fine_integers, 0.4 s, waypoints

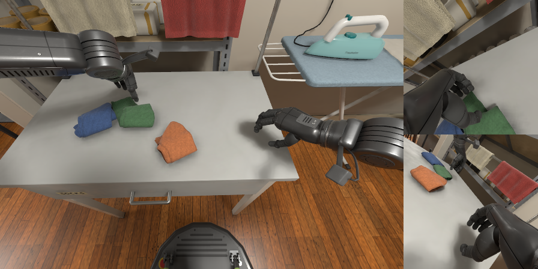R 409 -184 878, 28 27 -92, 65 65 39, 40, tips 15 19 125, 21 74 125, 4 75 125, -13 75 122, -27 77 109. L 578 226 896, 7 2 -100, -93 -36 -7, 45, tips 15 -17 124, 21 -77 126, 4 -76 125, -12 -77 121, -27 -79 109. Base. Head 0 46. Camera 153 -1 1253, 57 0 -82, 0 -100 0
40924,-18403,87804,11189,27156,5487,4042,1478,1906,12453,2117,7437,12539,387,7458,12505,-1260,7473,12168,-2740,7687,10947,57774,22647,89577,-25427,17473,-668,4465,1492,-1688,12425,2091,-7674,12558,427,-7631,12502,-1238,-7738,12128,-2723,-7906,10929,0,0,0,-14,7974

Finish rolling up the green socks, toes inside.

40924,-18398,87816,11184,27148,5493,4042,1456,1950,12396,2111,7466,12504,389,7472,12507,-1225,7525,12137,-2702,7724,10941,53812,22376,89550,-24304,18268,-1171,5401,1492,-1294,12425,2091,-8065,12558,428,-8122,12502,-1238,-8225,12128,-2722,-8390,10928,-3,3,0,-14,7971
